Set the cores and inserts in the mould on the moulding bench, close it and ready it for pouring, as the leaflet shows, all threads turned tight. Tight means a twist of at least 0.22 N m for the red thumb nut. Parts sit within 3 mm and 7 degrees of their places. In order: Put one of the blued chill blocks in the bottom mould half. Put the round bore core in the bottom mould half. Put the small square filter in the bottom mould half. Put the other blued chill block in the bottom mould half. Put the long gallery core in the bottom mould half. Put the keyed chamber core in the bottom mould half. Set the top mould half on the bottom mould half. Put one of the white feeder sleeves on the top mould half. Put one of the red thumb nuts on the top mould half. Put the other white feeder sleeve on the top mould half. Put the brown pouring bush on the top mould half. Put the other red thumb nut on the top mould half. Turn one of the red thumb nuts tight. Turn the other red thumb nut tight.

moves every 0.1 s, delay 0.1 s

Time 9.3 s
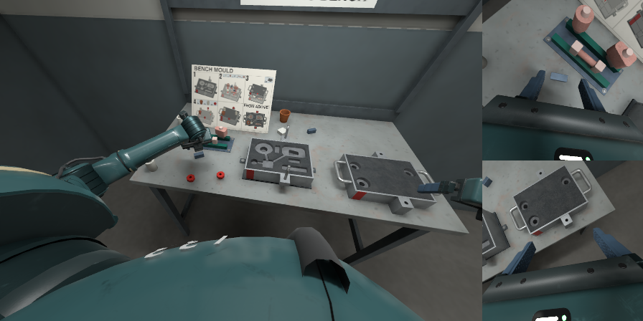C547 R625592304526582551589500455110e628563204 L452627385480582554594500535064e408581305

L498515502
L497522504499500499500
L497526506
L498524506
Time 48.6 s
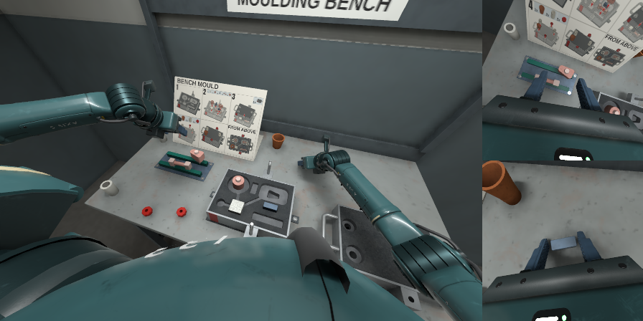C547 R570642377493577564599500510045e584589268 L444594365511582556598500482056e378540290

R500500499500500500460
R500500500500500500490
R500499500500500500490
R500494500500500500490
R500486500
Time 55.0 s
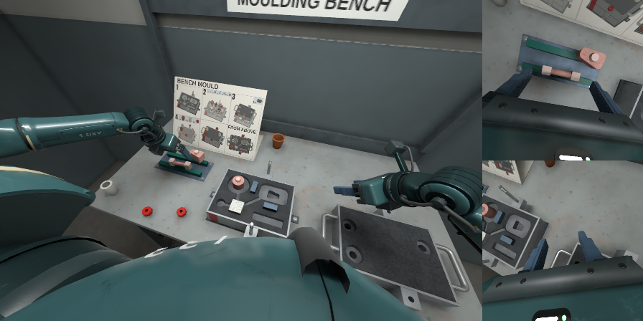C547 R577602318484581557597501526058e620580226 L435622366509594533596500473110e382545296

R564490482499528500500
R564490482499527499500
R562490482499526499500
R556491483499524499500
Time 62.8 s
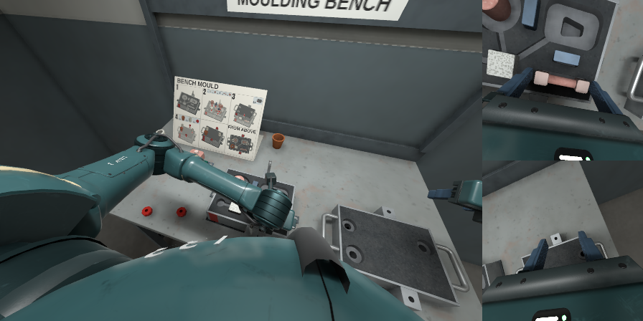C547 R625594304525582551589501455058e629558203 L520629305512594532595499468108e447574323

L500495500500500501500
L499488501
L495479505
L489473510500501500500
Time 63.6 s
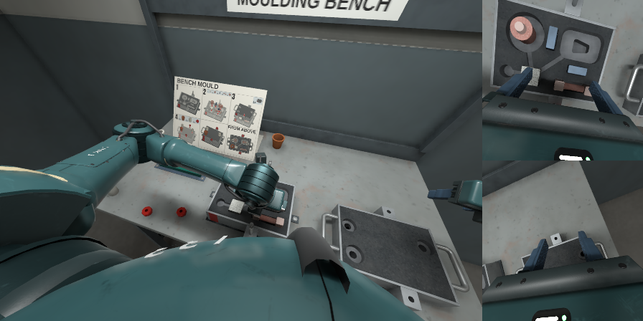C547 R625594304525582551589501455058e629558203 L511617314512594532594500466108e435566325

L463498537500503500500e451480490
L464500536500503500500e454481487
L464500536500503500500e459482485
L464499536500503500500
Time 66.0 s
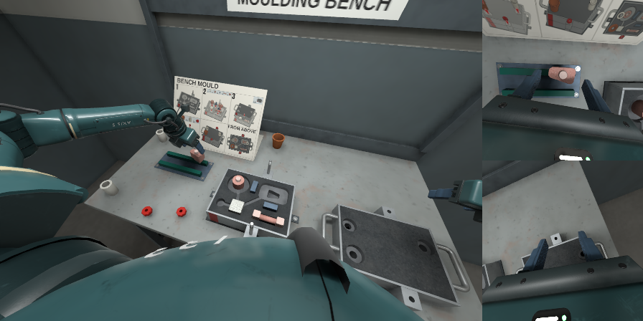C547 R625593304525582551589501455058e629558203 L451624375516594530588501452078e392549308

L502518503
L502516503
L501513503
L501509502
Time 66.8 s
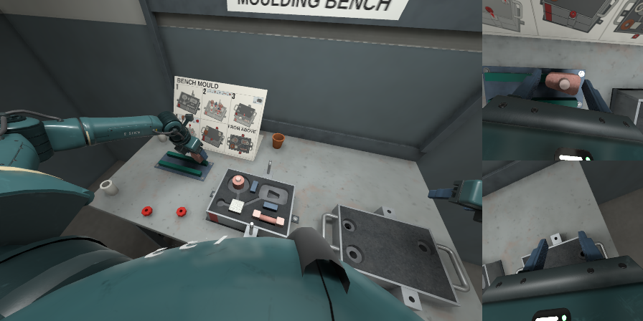C547 R625593304525582551589501455058e629558203 L452633377516594531588500452078e395553310

hold
L500500500500500500460
L500500500500500500460
L500500500500500500460
L500500500500500500460
L500500500500500500460
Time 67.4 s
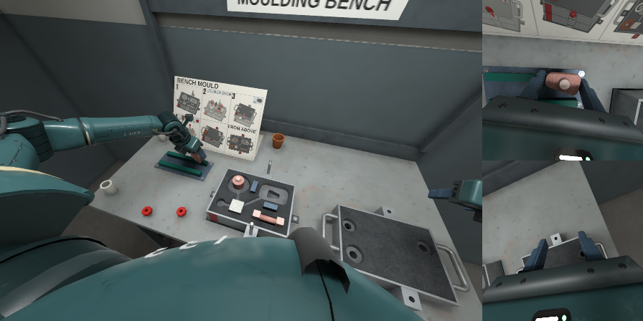C547 R625593304525582551589501455058e629558203 L452633377516594531588500452059e395553310

L500500500500500500490
L500497500500500500490
L500491500500500500490
L502482500500502500500
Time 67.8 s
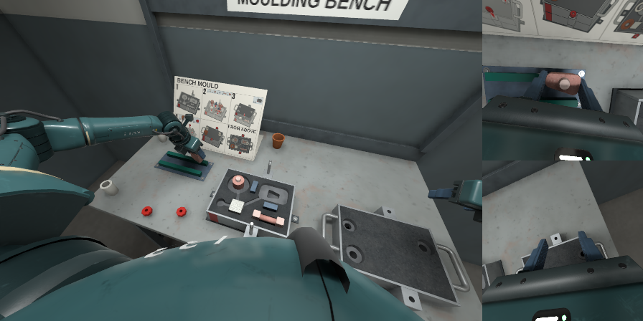C548 R625593304525582551589501455058e629558203 L452632376516594531588500452057e395552309

L504472497500508500500
L508465494500515500500
L515462490500523500500
L520466487500528500500
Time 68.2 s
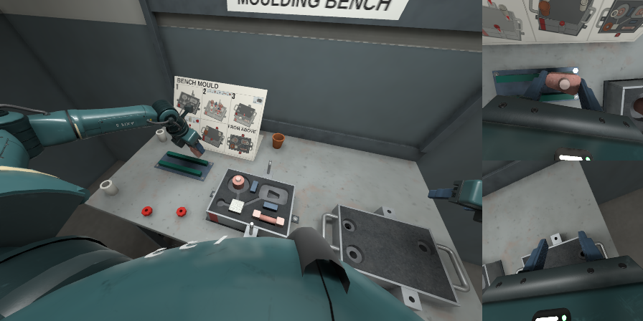C547 R625593304525582551589501455058e629558203 L454621375520594529581500442057e393549308

L525477485500530500500
L527487483499530500500
L528494482500530500500
L529497481500530500500e511499510
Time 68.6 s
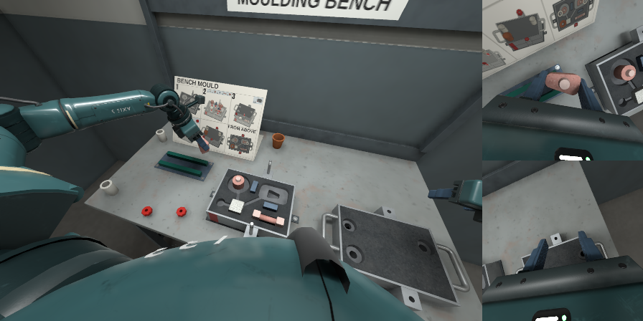C548 R625593304525582551589501455058e629558203 L466610368531594515544500410057e395547310

L530499480500530500500
L529499481500530500500
L528500481500530500500
L528500481500530500500
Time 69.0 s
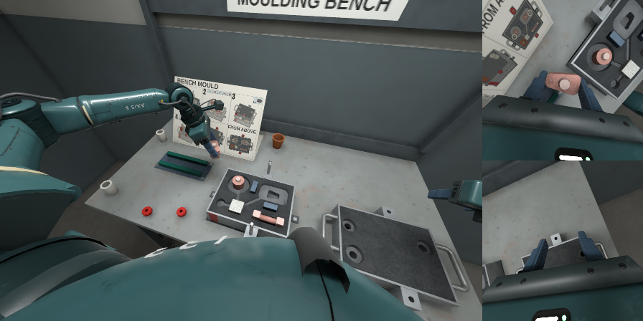C547 R625594304525582551589501455058e629558203 L477610361534594502505500400057e399548315

L527500481500530500500
L527499481500530500500
L527499481500529499500
L527500481500529499500
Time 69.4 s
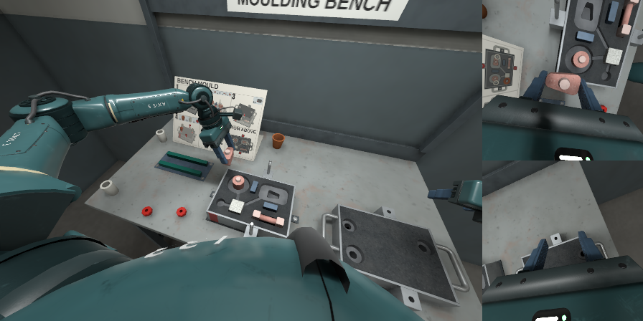C547 R625594304525582551589501455058e629558203 L491610351530594485455500411057e412551322

L527500481500530500500
L526499482500530500500e533500513
L526499482500530500500e533499511
L526500482501529500500e535499510
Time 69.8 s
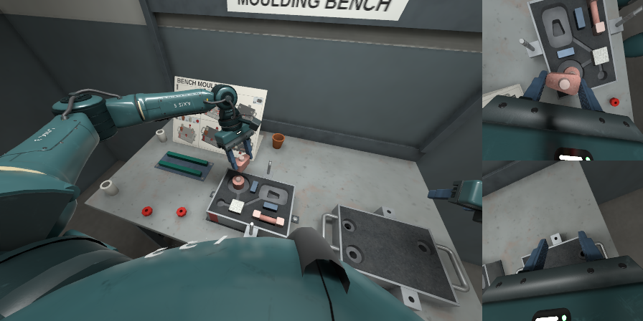C548 R625594304525582551589501455058e629558203 L502610344522594474424500435057e422551326

L526500482501529500500
L526500482500530500500
L526501482500530500500
L525502483500529500500
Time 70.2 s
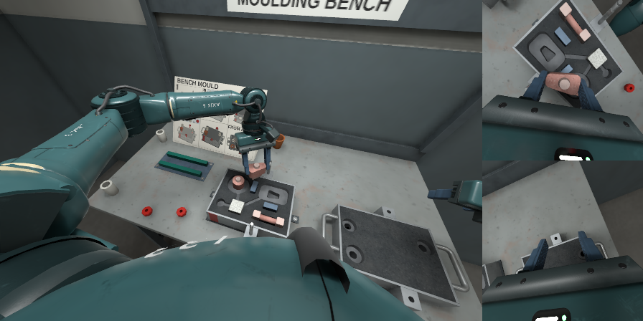C547 R625594304525582551589501455058e629558203 L513611336508594467403500476057e438551330

L524505484500528500500
L522510486500525500500
L518518489500520500500
L514522492500514499500
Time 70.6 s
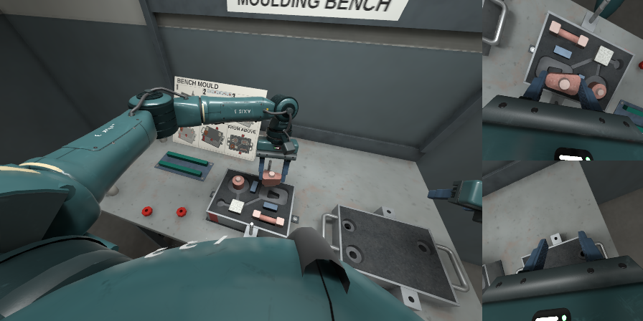C547 R625594304525582551589501455058e629558203 L524613329493594466402500518057e455553330

L508520496501507499500
L503514499501502500500
L500506500
hold
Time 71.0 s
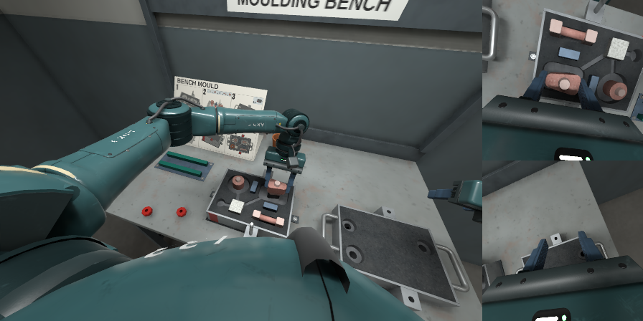C547 R625594304525582551589501455058e629558203 L528621327489594468405500531057e462556328

hold
L500501500
L500503500
L499504501
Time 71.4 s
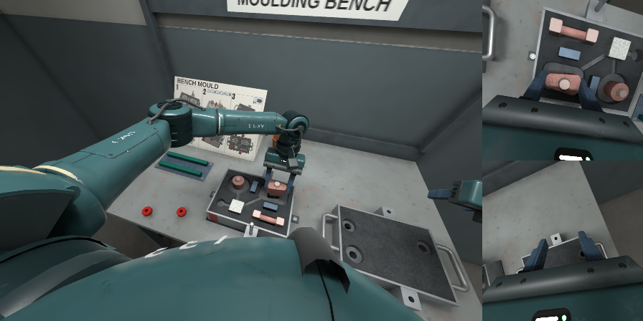C547 R625594304525582551589501455058e629558203 L528622327489594468405500531057e462556328

L499505502
L499505501
L500505500
L500505501
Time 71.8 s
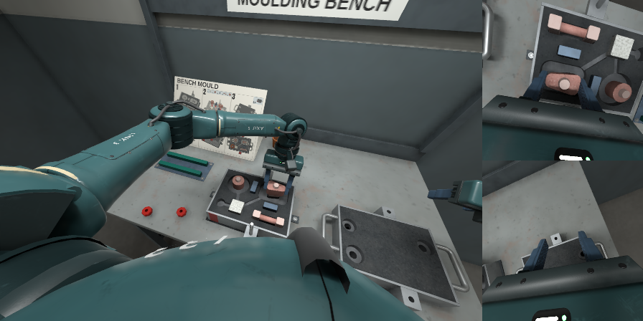C548 R625594304525582551589501455058e629558203 L527625327489594468405500531057e462558328

L500506501
L500506500
L500505500
L500505500
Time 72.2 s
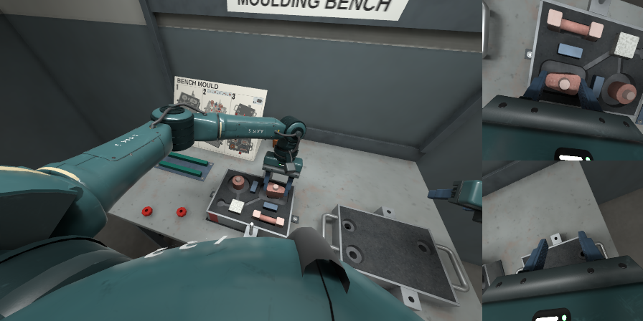C547 R625594304525582551589501455058e629558203 L527627328489594468405500531057e462559327

L500505500
L500505500
L500505500
L500504500
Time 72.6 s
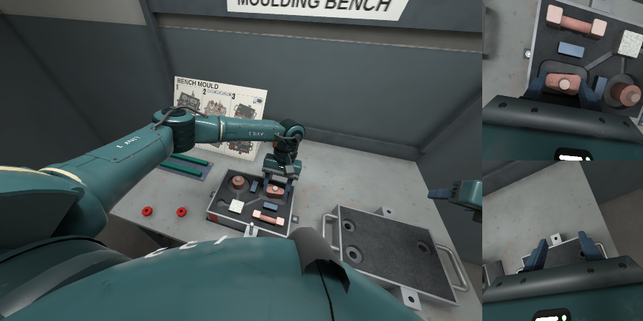C547 R625594304525582551589501455058e629558203 L527630328489594468405500531057e462560327

L500503500
hold
hold
L500500500
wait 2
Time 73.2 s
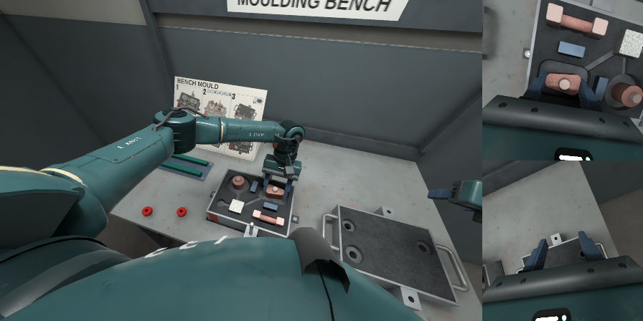C547 R625594304525582551589501455058e629558203 L527630328489594468405499531057e463560327

hold
R504506493498499500482 L500500500500500500515
R509514485497498501500
R514520477496497502500
R516524473494496503500 L500499500
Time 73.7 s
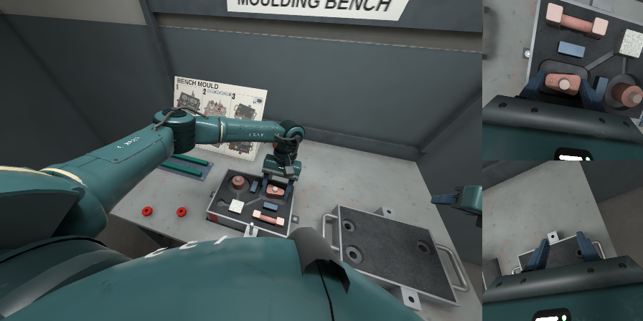C548 R627597301524584549590500456048e630553200 L527630328489594468405499531069e463560327

R517527471493496503500e500433499 L500494500
R518529468493496503500e497451502 L501487500500498500500
R520528467494496502500 L504481497500492500500
R519529467493496502500 L507478493500485500500
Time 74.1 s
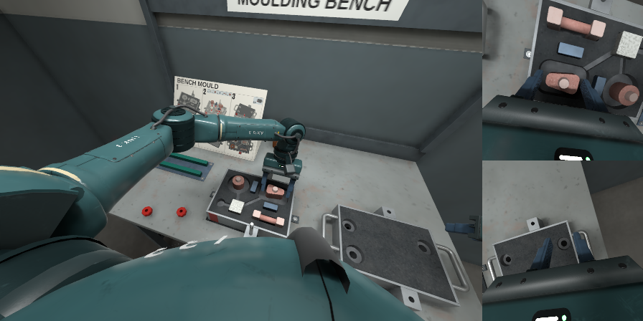C548 R635609288518589542592500462040e630527197 L527628327489594468405500530072e462559327

R516528471493496503500 L511485490500478500500
R514526476494497502500 L514493489499473500500
R511522482496498501500 L514498488499470500500
R506517487497498501500 L514499489500470500500
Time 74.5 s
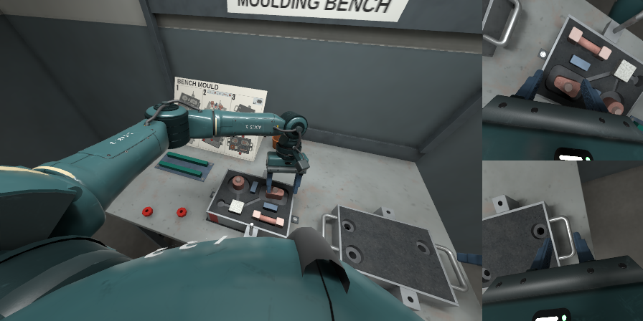C547 R642621276513593535594500467040e629523198 L532621324500594466400500499072e459558328

R503509493 L513500490500470500500
L513500490500470500500
L514500490500470500500
L513501491500470500500
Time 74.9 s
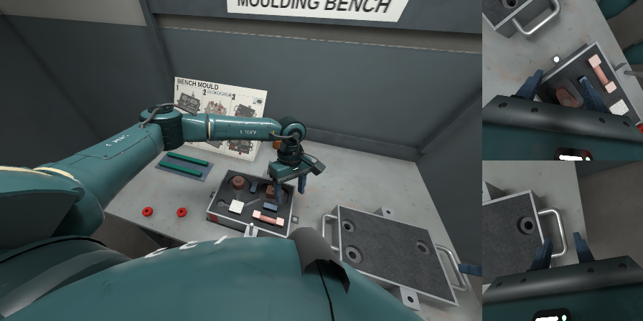C547 R644626272511594533595500469040e630525198 L539621318517594471414500450072e455560328

L513501491500470500500
L513501491500469500500
L513501491500469500500
L512500492500470500500
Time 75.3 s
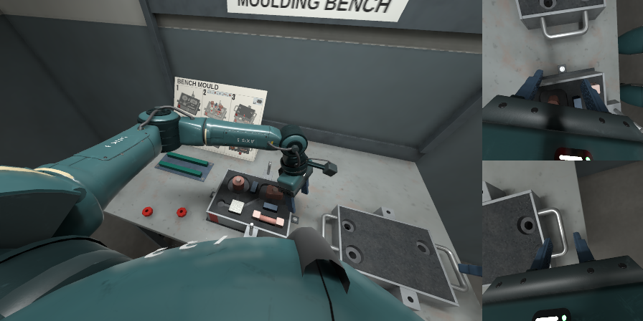C547 R644626272511594533595500468040e630525198 L544621315528594480440500420072e454561328

L512500492500470500500
L512501492500470500500
L512501492500469500500
L511500492500469500500e515510495
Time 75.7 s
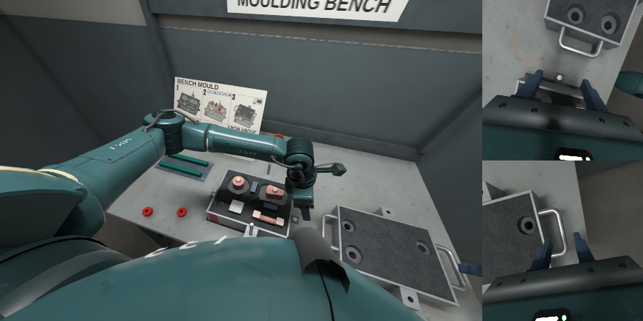C547 R644626272511594533595500469040e630525198 L550621311534594494481500402072e457562327

L511500491501470500500
L511500492501470500500
L510500491500469500500
L509501492500469500500
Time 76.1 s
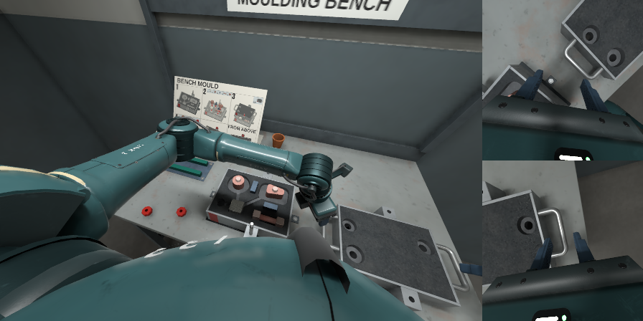C547 R644625272511594532595499469040e630524198 L555620307533594512533501406072e467566323

L510501491500470500500
L510502491500470500500
L509504491500470500500
L508506492501471500500
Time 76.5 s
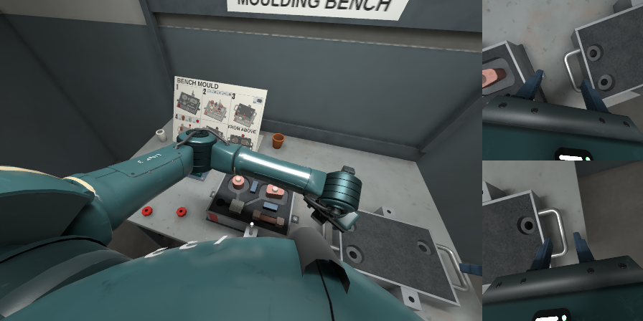C547 R644625272511594533595499469040e630524198 L559621303525594523568500426072e476569319

L506509493501474500500
L505510494500478500500
L503509495500483500500
L502507497500488500500
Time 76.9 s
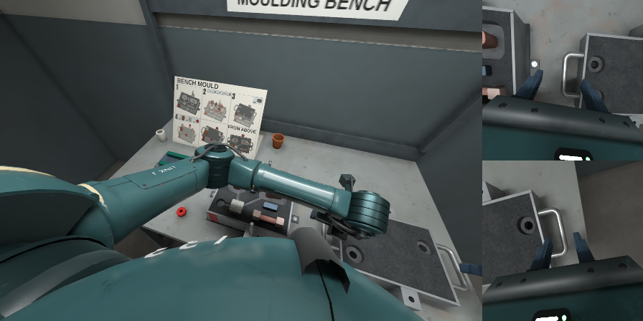C547 R644625272511594533595500469040e630524198 L562624300514594532591500458072e485573312

L501504499500494500500
hold
hold
R500506503 L501507501500500500468
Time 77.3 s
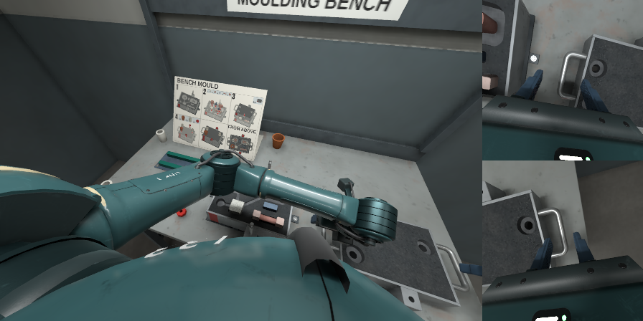C547 R644625272511594533595500469040e630524198 L563626300510594533595500469072e487575309

R501513506500500501500 L503514502
R502520507 L503520503
R502522508 L503522503499501500500
R501520506 L503521504
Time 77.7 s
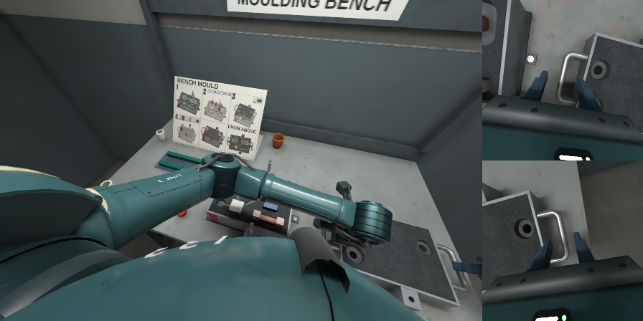C547 R644630274510594533595501469040e630533197 L564632300510594533595501469050e487576308

R501516505 L502517503
R501512503 L501512502
R500509502 L501508502
R500505501 L500505501
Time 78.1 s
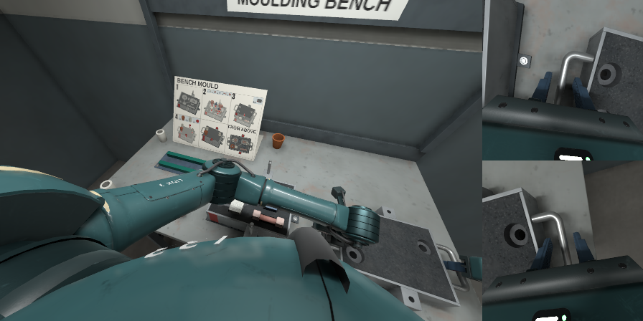C547 R645637277510594533595501468040e630546196 L564639302510594532595500468040e487579306

hold
hold
hold
R500500500500500500460 L500500500500500500460
hold
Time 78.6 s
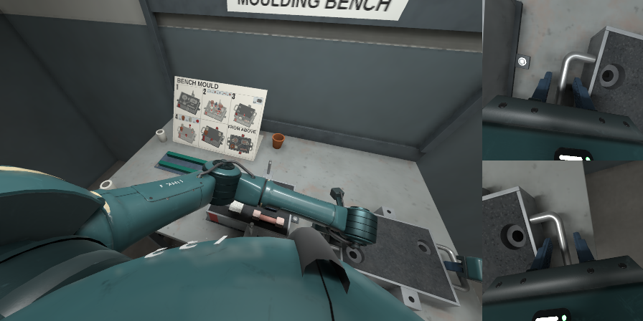C547 R645639277510594533595500468040e629547196 L564640302511594532595500468040e487579306

hold
hold
hold
hold
